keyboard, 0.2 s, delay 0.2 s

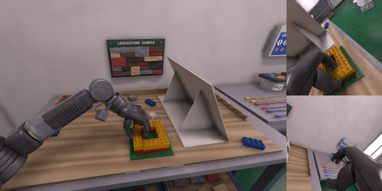R 383 68 257, 20 85 48, 33 -52 79, 50, tips 15 14 124, 24 79 125, 7 79 125, -10 40 66, -22 39 59. L -24 363 346, 3 100 0, -100 3 -8, 27, tips 16 -24 124, 23 -66 125, 7 -65 125, -10 -42 56, -22 -42 51. Base. Camera 427, 0 48 88, 100 1 0

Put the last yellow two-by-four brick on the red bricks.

R> x1 L> r1 w1 x2 thumb -1 17 4 index 1 -7 2 middle 0 -10 4
